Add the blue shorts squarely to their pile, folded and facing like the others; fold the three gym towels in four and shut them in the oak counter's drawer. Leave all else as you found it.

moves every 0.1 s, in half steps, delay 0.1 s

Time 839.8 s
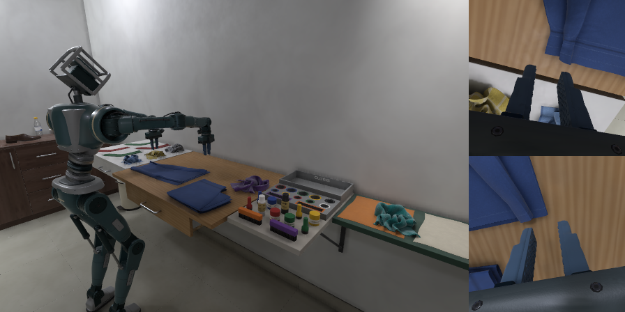C517 R452619644500600500562500579025e423553576 L352620688500600500438500422025e280548672

hold
R498500500500502500505 L500500498500498500505
R489500494500510500500 L503500490500486498500
R473502488502518502509 L505500479501474496510
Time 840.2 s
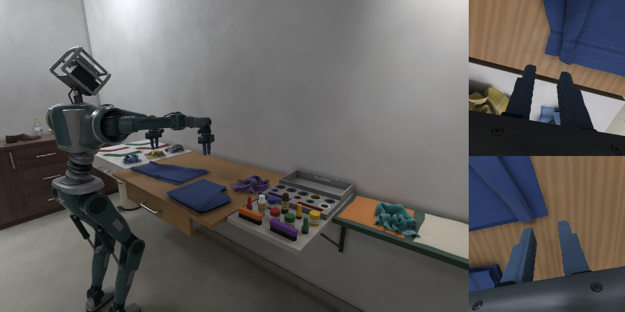C517 R452619644500600500562500578027e423553576 L352619688500600500438500421025e280548672

R466502485504524503500 L506502473501468494500
R466502487504524503505 L504502474499466494505
R470502487502524502500 L503504476499466496500
R470504487502524502505 L506504475501466496505
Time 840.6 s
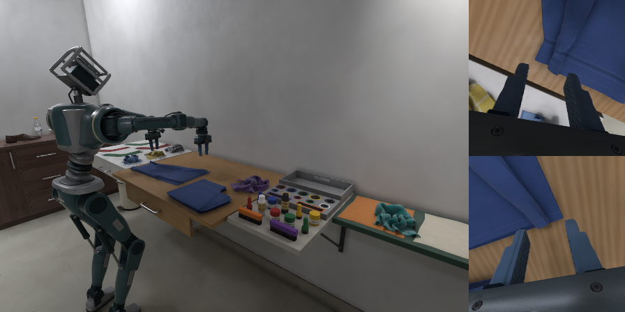C517 R446620641499600502574499568041e426552569 L353620683504600500457502410040e278548672

R470506485504524501500 L508506475501468494500
R470506485504524501506 L505506477499468494506
R471508488502524502500e507494481 L503508476499466496500
R473508490502524502505e506494485 L505508477501466496505
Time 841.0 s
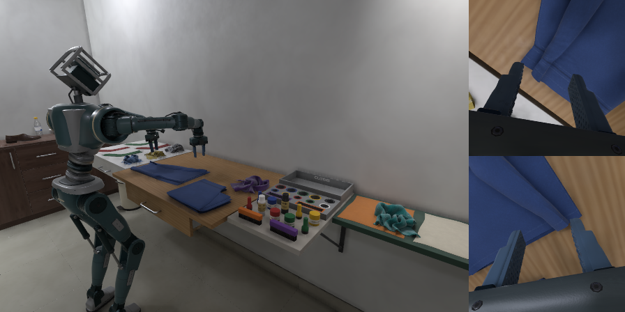C517 R440621639499600504583499555050e429551564 L354621679507600501478503403049e277547673

R473508488502524502500e505498481 L505510479501466496500
R473508488504526503505e507502483 L505510479501466494505
R475510490502524502500e505500482 L505508479499466494500
R477510491502524500505e504500488 L507508481499466494505
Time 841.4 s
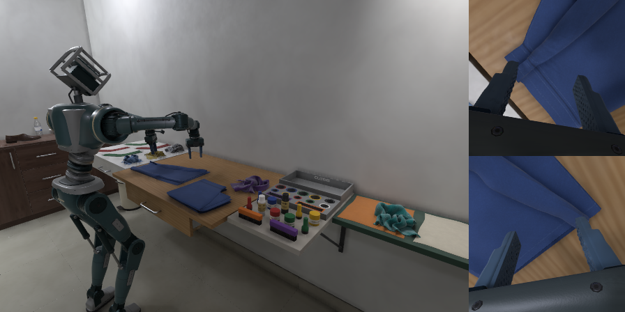C517 R434622636499600506592499539061e430551560 L355623674510599503503503400060e277547673

R477512491502524500500e504500488 L507512481501468496500
R477512491504524503505 L505512481501468496506
R479512491504524503500 L505512481501466496500
R479512491502524502506 L505512482501466494505
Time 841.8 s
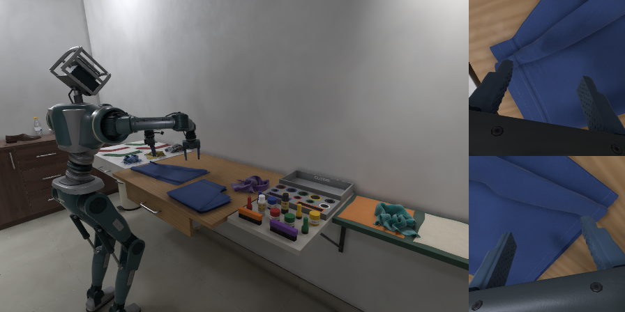C517 R428625634499600508598499519072e431551557 L356625669513599506531502405072e278547672

R481512493502524502500 L507512483499468494500
R483512493502524500504 L506512485499468496504
R483516493504522501500 L506514485501470496500
R485518494504520501505 L504518484503474496505
